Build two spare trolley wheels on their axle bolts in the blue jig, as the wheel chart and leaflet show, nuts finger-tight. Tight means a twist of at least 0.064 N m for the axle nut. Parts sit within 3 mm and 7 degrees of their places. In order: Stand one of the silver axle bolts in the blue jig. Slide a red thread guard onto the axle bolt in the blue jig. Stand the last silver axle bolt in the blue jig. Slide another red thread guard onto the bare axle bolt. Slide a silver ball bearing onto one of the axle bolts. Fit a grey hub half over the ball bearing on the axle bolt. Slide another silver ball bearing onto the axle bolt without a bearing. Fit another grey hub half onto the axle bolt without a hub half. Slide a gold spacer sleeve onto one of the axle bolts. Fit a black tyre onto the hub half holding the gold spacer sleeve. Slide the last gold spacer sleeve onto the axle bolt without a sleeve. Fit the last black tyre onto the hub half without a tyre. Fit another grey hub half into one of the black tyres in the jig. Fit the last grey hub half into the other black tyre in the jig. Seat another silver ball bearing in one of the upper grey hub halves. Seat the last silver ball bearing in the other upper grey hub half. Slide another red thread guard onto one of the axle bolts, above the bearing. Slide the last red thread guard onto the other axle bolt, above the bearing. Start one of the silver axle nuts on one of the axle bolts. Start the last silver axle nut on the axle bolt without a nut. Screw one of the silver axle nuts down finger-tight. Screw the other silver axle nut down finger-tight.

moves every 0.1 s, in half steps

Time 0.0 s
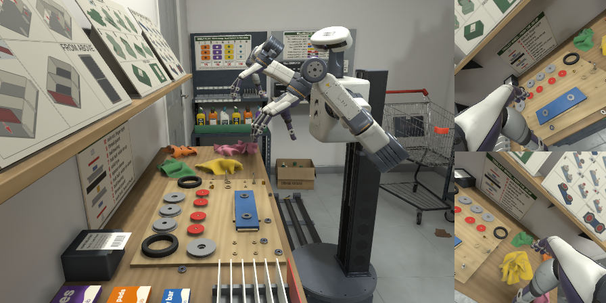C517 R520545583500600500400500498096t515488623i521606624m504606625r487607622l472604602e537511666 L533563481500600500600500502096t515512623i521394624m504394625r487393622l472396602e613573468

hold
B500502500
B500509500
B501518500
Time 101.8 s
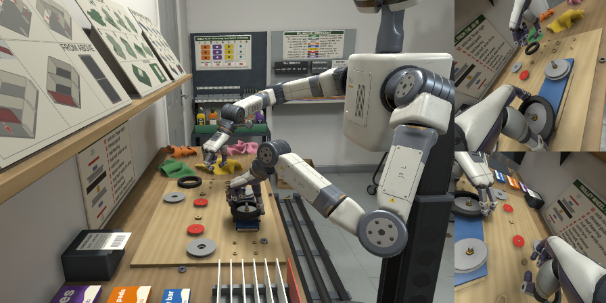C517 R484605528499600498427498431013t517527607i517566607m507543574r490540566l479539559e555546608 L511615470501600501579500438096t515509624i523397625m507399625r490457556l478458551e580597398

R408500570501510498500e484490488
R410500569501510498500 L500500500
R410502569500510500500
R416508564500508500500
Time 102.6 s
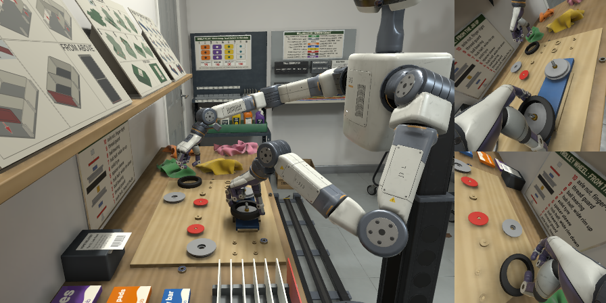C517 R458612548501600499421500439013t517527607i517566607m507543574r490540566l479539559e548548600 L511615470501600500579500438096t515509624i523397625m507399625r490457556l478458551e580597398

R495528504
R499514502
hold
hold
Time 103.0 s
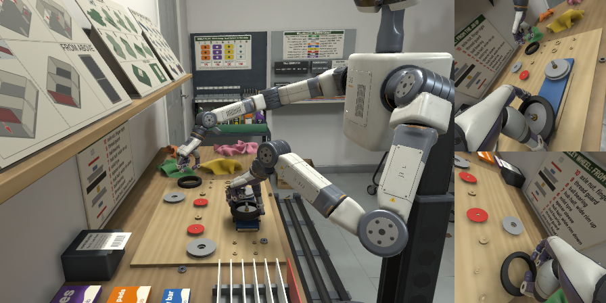C517 R458615549501600499420500440013t517527607i517566607m507543574r490540566l479539559e548550599 L511615470501600501579500438096t515509624i523397625m507399625r490457556l478458551e580597398

hold
Ri500500501
Rt501498504i499504507m499500505
Rt501488513i500516515m499503521
Rt501475517i502529516m498524542
Rt498469511i504531508m500555543
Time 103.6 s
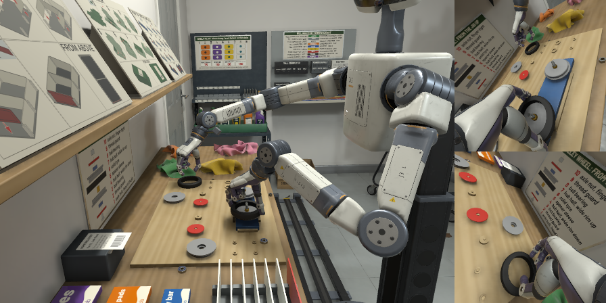C517 R458615549501600499420500440037t518514620i517585624m505548599r490540566l479539559e548550599 L511615470501600501579500438096t515509624i523397625m507399625r490457556l478458551e580597398

Rt499474503i506521501m501553527
Rt497485499i505509499m502538507
Rm501516500
hold
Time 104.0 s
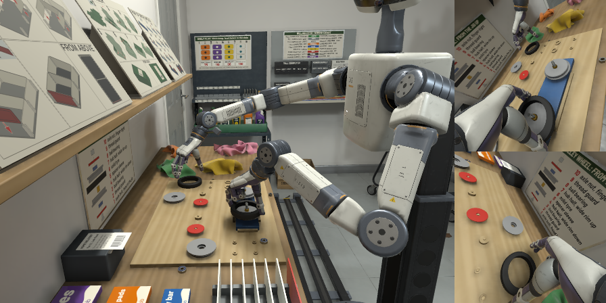C517 R458615549501600499420500440096t516489623i523606624m506602626r490540566l479539559e548550599 L511615470501600501579500438096t515509624i523397625m507399625r490457556l478458551e580597398

hold
R499510502 L500502500
R499522502502500501500 L500504500t499489503i500507502m499506501
R499534502
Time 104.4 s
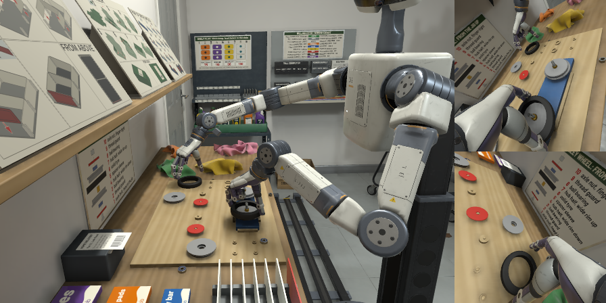C517 R458617549500600500420500440096t515488623i523604625m506606625r490540566l479539559e548551598 L511616470501600501579500438096t515510624i524398625m506399626r490457556l478458551e581597398

R499536502 L500504500t500492502i500505501m500504500
R499534502e498512492 L500502500500496500500t500497501i500501500m500501500
R500528500e497506493 L500502500500492500500t501500500i500498499m501498499
R500516500 L502498501t501501500i500497499m500495500
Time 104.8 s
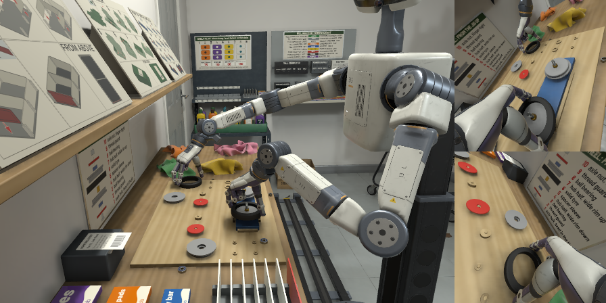C517 R457623549500600500420500440096t515488623i523604625m506606625r490540566l479539559e548553597 L511616470501600501580500440096t515512623i524399626m506400626r490457556l478458551e581598398

Rt500508501i501500500m500495500 L502494501
R502504501 L500486500i500497499
Rt500503501m500495500 L497476498t500495501m500502499r500503510l501503509
R500504500t500503501i499499500m500499500 L492462490t500495502i500499500m500502500
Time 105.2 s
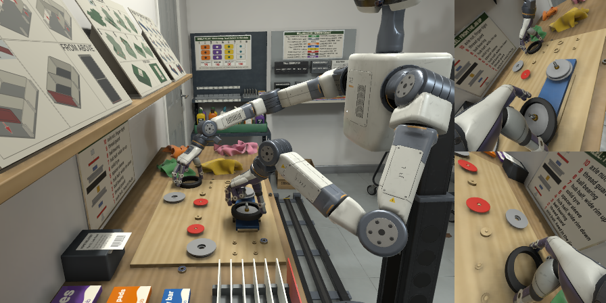C517 R458624549500600500420500440096t515491623i524605625m506602625r490540566l479539559e548553597 L511614470501600501581500441096t516511623i524398626m506396626r490458558l479460553e580597398

R500502500t500509502i499496501m500498500 L484450481t500489503i500504501m500506500r500501505l500501505
R500492500t501515502i499495501m500496500r500500497l500500498 L466452460t499500500i500500499m501500500r500500502l500500502
R503478499t501517503i500494502m500494501 L450466444498502499500i500499500m500499500
R505454496r500500497l501500497 L434482424t500504499r500500502
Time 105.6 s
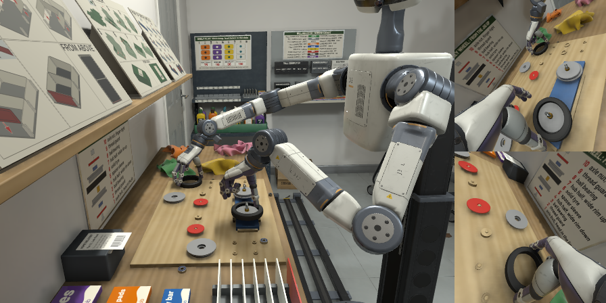C517 R458623549500600500420500440096t515492624i524604625m506602625r490540564l479539558e548553597 L507606465501600501581500441091t515506625i524400626m507399625r490460565l479461559e575593395

R511434490r500500497 L427492416500502500500
R524424480t500515502l501501498 L423498408500502500500
R539428470i499493502r500500497l500500498 L424502409
R557444457 L425504412499502502500
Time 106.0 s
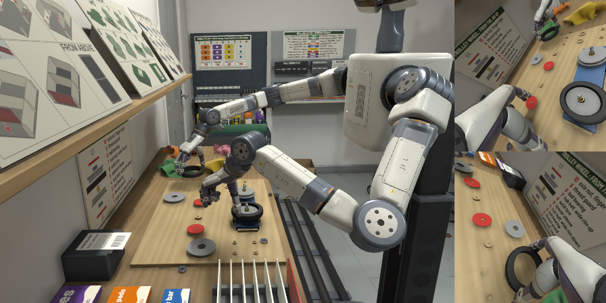C517 R462609546500600500420500440095t515493624i524605625m506602626r490540561l479540555e550547602 L491605447501600500580499440096t515509624i524398626m506398626r490460566l479461560e572587389

R569462449t500514502m500493500r500501497l500500498e520474529 L431512420
R584480436 L444528435499502502500
R592490430 L460544454
R598498424i500493502r500501498l500501498 L478552475
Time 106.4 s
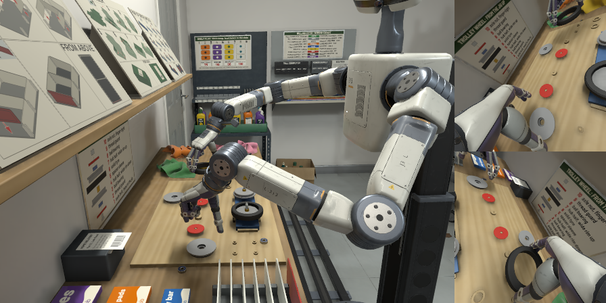C517 R477604534500600500420500440095t515493624i524604625m506602625r490541558l479540553e554544607 L480609434501600500579499438095t515509624i524398626m506398626r490460566l479461560e569584388

R597500426 L490546489
R600502425 L497532498
R599500427r499501499l500501499 L500516500
R597500426
